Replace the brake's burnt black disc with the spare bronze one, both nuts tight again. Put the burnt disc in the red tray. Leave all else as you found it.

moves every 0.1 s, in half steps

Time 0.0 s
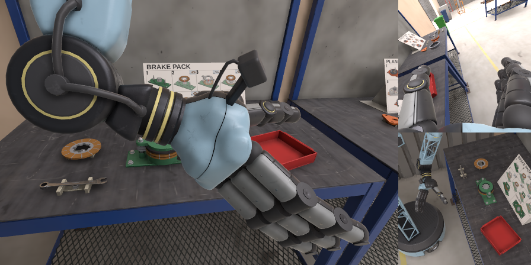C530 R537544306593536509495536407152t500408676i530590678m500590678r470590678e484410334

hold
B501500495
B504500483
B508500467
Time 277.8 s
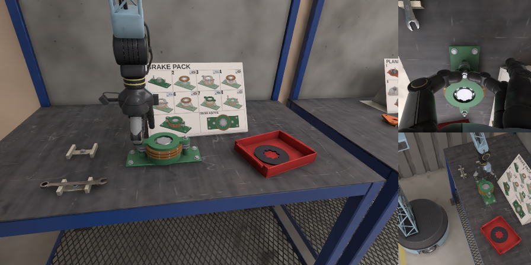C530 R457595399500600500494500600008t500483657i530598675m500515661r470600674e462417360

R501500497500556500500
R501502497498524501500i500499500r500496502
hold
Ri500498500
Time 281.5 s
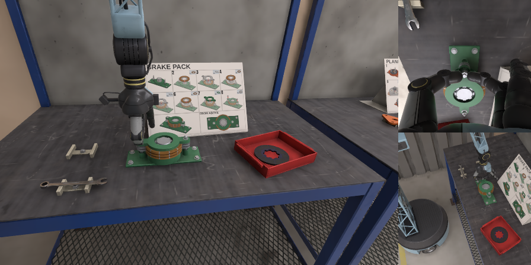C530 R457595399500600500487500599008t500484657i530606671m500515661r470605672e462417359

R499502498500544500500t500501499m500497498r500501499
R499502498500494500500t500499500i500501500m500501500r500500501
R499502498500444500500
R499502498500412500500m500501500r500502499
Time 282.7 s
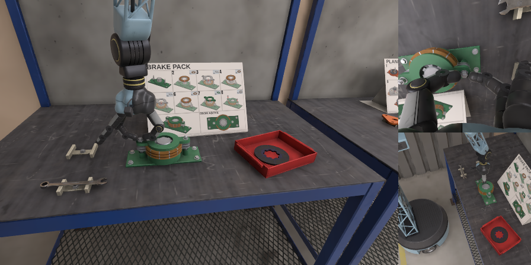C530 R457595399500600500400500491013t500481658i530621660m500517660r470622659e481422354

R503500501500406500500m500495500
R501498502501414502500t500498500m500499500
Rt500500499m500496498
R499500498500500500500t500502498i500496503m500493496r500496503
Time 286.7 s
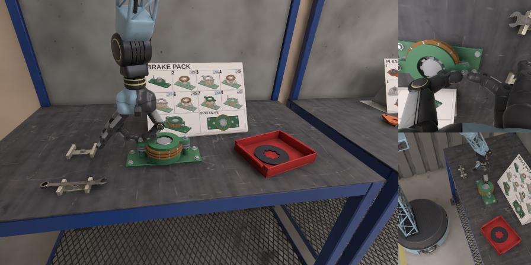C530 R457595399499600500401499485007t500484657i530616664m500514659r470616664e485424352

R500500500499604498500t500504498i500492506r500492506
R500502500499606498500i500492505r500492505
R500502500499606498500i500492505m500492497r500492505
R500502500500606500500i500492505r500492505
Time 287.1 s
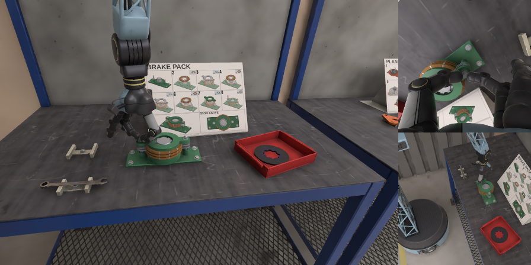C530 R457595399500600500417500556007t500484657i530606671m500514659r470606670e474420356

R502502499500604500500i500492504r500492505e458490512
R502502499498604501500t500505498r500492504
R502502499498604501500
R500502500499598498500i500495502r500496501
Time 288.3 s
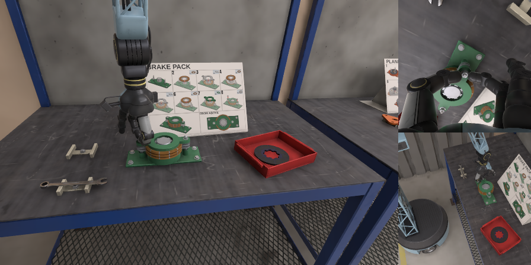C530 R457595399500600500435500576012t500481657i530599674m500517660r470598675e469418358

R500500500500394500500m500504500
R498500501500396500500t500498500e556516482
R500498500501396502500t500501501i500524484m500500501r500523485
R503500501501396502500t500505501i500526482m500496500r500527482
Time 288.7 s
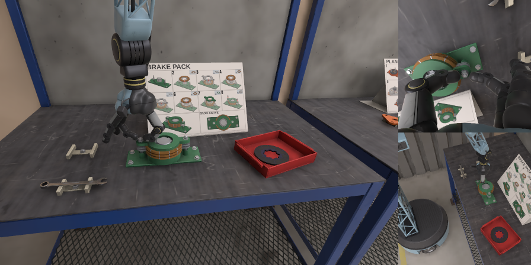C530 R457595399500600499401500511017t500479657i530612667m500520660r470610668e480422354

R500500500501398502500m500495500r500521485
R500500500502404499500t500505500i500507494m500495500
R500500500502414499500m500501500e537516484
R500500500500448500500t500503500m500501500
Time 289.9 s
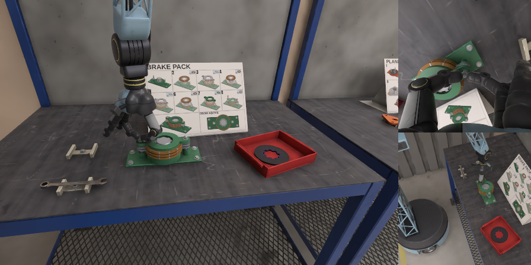C530 R457595399500600500413500549007t500484657i530615665m500514660r470613667e476420355

R500502500497606499500i500501499
R500502500497606499500r500504497
R499502498499604498500m500496498
R499502498500600500500
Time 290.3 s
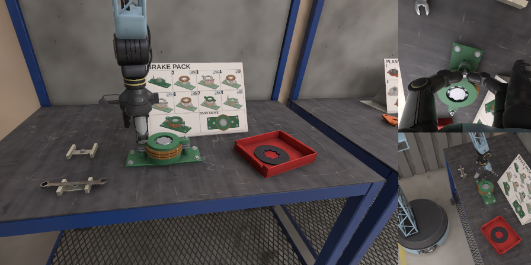C530 R457595399500600500470500595007t500484657i530613667m500514660r470613667e467418358

R499502498500592500500
R500502500500574500500
R500502500500540500500
hold
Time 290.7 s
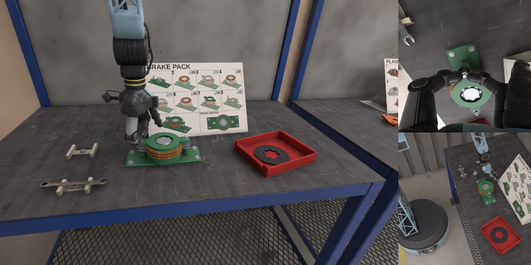C530 R457595399499600500513500599007t500484657i530613667m500514659r470614666e460417360

hold
R500502500500482500500t500502500i500503498m500497499
R500502500500462500500t500501500i500501499m500499500r500501499
R500502500500432500500t500499500i500499500m500501500r500501500
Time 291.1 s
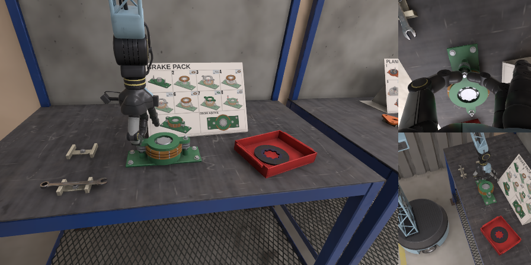C530 R457595399499600500497500600007t500484657i530613666m500514659r470613667e462417360

R500502500500406500500i500499501
R502502499500394500500i500498502m500501500r500501499
R500500500500392500500t500498500i500497502m500501500e554512486
R500500500500392500500t500497500i500499500m500503500
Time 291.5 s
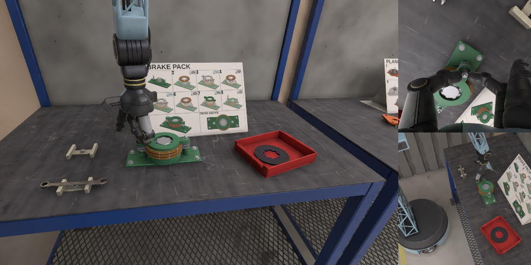C530 R457595399500600499431500572011t500482657i530609670m500516660r470614666e470419357

R500500500501394502500t500496500i500502499m500504500
R500500500501396502500i500507495m500503500
R500500500503396501500t500502501i500517486m500498501r500511491
R500500500503396501500t500505501m500496500
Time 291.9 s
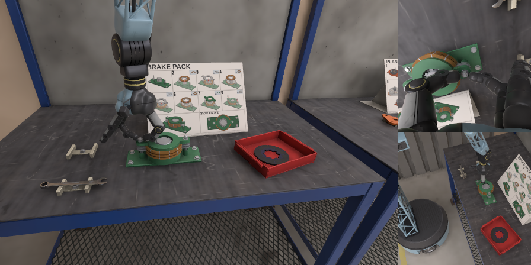C530 R457595399500600500400500506014t500480657i530615665m500518660r470619662e481422354

R500500500500400500500m500495500e551522481
R501498502500408500500t500504500i500508493m500495500
R501500502500420500500t500499500m500499500
R500502500500462500500t500500499i500504496m500496498r500499501
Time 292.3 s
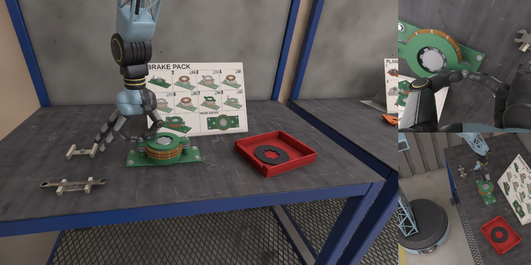C530 R457595399500600499415500447009t500483658i530620661m500515660r470624657e489426351

R500502500500510500500t500501498i500500499m500496497r500496503
R502500499500554500500t500503499i500498501m500495498r500494505e483490507
R502500499500582500500t500502499i500499500r500494505
R500500500500596500500i500501499r500492506
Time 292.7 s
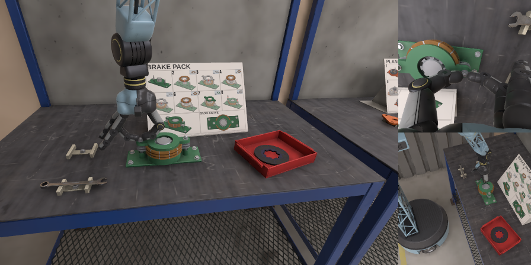C530 R457595399500600500401500485007t500484657i530613667m500515660r470618663e487425352

R500502500500600500500m500495498
R500500500500602500500i500504497e454482517
R500500500499604498500r500496503
R500502500497606499500
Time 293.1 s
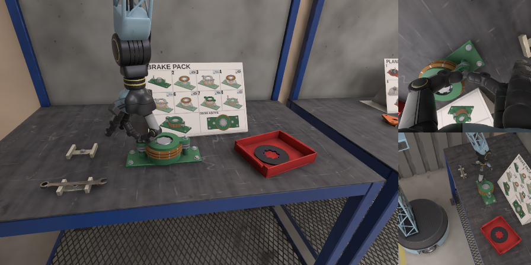C530 R457595399500600500416500554007t500484657i530614666m500514660r470611667e477421355

R500502500498606501500i500503498
R500502500500604500500r500499500
R502502499499604498500
R500502500499600498500
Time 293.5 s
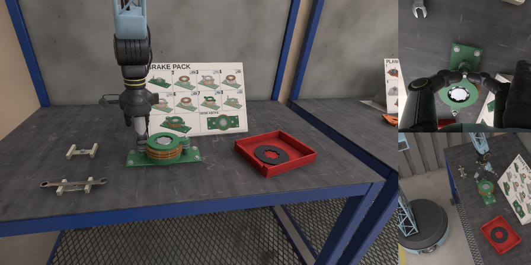C530 R457595399500600500475500597007t500484657i530616665m500514660r470609668e466418359

R499502498500590500500m500496498
R499502498500552500500t500501500m500498499
R500502500500504500500t500501500m500501500
R500502500500454500500t500499500
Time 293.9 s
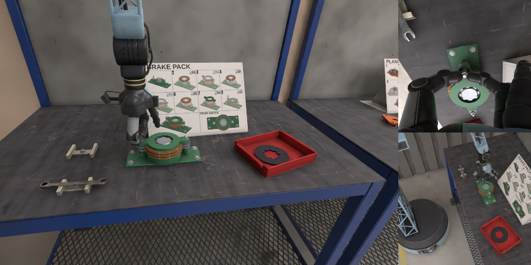C530 R457595399500600500502500600007t500484657i530616665m500515659r470610668e461417360

R500502500500418500500m500501500e542510490
R502502499500398500500t500498500m500501500
R500500500500392500500t500497500m500502500
R499500498501392502500t500495500m500504500
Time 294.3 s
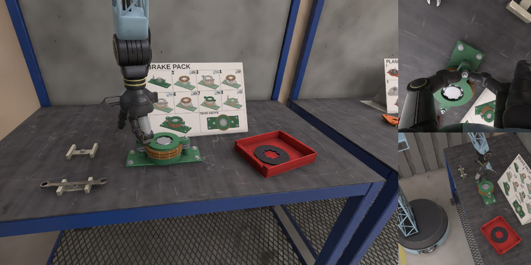C530 R457595399500600500436500577012t500481657i530616665m500517660r470610668e470419358

R500500500501394502500t500497500m500504500
R502500499500396500500i500502498r500504498
R501498502502396499500t500501501i500508493m500500501r500515489
R498500501501396502500t500504501i500509492m500496500
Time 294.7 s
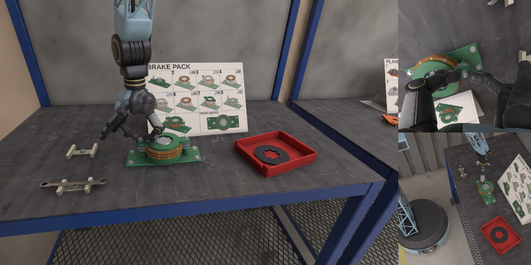C530 R457595399500600500403500522017t500479657i530618662m500520660r470616664e480422354

R500500500501398502500t500505501m500495500
R503500501500404500500m500495500e549526481
R500500500502412499500t500504500m500500501
R498500501500442500500t500503500m500500499
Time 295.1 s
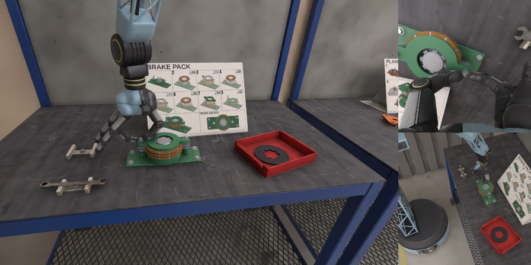C530 R457595399500600500414500450009t500484658i530625657m500516660r470625657e490426351

R500500500500490500500t500501500m500501500
R500500500500540500500t500500499i500498502m500496498r500499500
R497500499500574500500t500501498i500494506m500493497r500497503
R497500499500592500500i500493506r500494505e464480513
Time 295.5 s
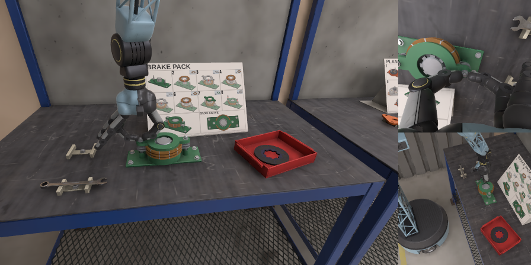C530 R457595399500600500402500478008t500484658i530622660m500515659r470623659e487425352

R500502500500598500500i500493506m500495499r500492506
R500502500500600500500i500495504m500496499r500493505
R500502500500604500500i500495503r500493505
R500502500498606501500i500497502r500494504
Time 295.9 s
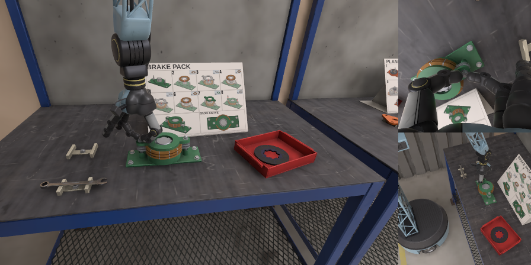C530 R457595399500600500412499548008t500484657i530614666m500515659r470613666e478421355

R500502500498606501500i500497502
R502502499497604499500i500496503
R500502500499604498500
R500502500499602498500e457492513
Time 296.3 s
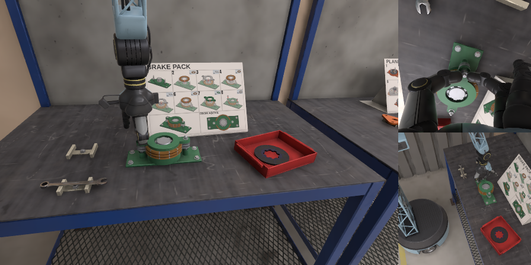C530 R457595399500600500468500595007t500483657i530610668m500514659r470610668e467418358

R500502500500594500500
R500502500500576500500
R499502498500544500500
hold
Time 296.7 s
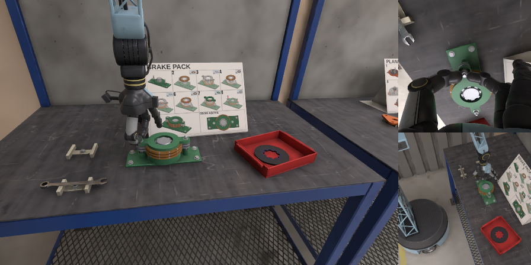C530 R457595399500600500513500599008t500483657i530610669m500514659r470610668e462417360

hold
R502502499500482500500m500497499
R502502499500462500500t500501500m500499500
R502502499500432500500t500499500m500501500
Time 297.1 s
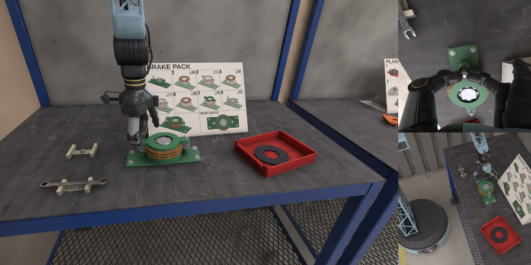C530 R457595399500600500497500600007t500484657i530610669m500514659r470610668e463417359

R502502499500408500500
R499502498500394500500t500498500
R500500500500392500500t500498500m500501500
R500500500500394500500t500497500m500502500
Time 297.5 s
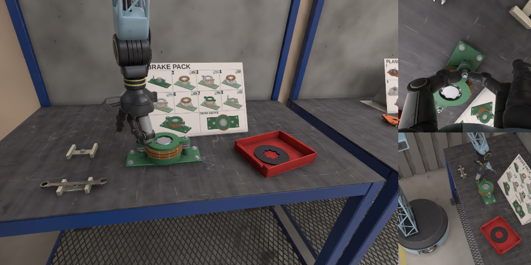C530 R457595399500600500431500572011t500482657i530610669m500516660r470610668e471419357

R500500500500394500500t500497500m500504500
R500500500501394502500e558522481
R500500500501396502500t500502501i500515488m500499501r500515489
R502500499501400502500t500505501m500496501e554520479
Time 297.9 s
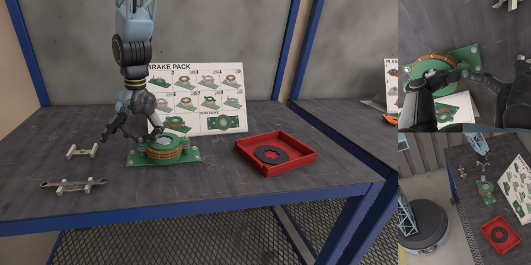C530 R457595399499600499400499506014t500481658i530617663m500518660r470618662e482423354

R500500500502404499500t500505500m500495500e548524482
R500500500502408499500t500505500m500498500
R500500500500418500500t500504500m500500499
R501500502501458502500t500500499i500499501m500496498r500499500
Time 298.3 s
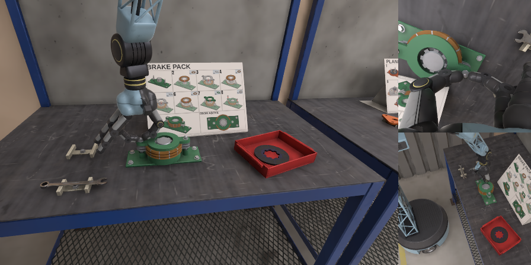C530 R458595399500600500412500452008t500485658i530624657m500517660r470625657e491427350

R498500501500506500500t500500498i500495504m500494497r500497503
R498500501500552500500t500500498i500494505m500493497r500495504
R498500501500580500500t500501499i500494505m500494498r500492506
R503502501500594500500i500495504m500496499r500494505
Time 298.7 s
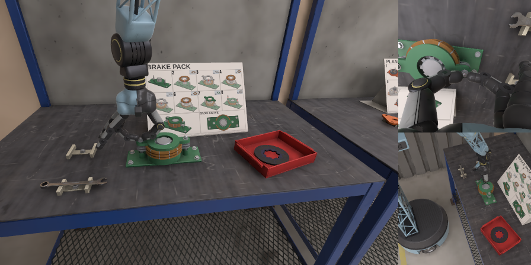C530 R457595399500600500401500483007t500484657i530618662m500515659r470617663e488425351

R503502501500600500500i500494504r500494504e459482516
R502502499499602498500i500495504r500495503
R502502499497604499500i500496503r500496503
R502502499498606501500i500497502
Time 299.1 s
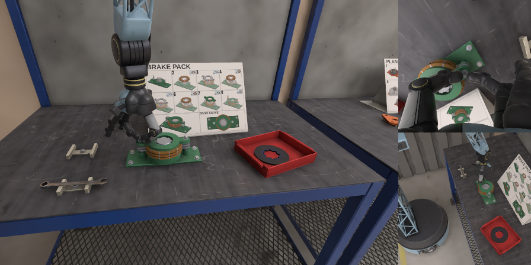C530 R457595399500600500415500553007t500484657i530612666m500514659r470612666e478421355

R502502499500606500500r500499501
R502502499499606498500
R500502500497606499500
R500502500500600500500i500501500
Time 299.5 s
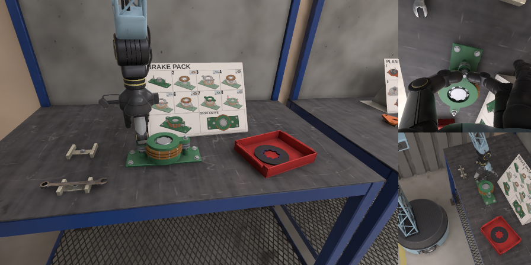C530 R457595399500600500465500594007t500484657i530611667m500514659r470611667e468418358

R502502499500590500500
R502502499500558500500t500501500m500498500
R500502500500510500500t500501500i500499500m500499500
R502502499500460500500t500499500m500501500
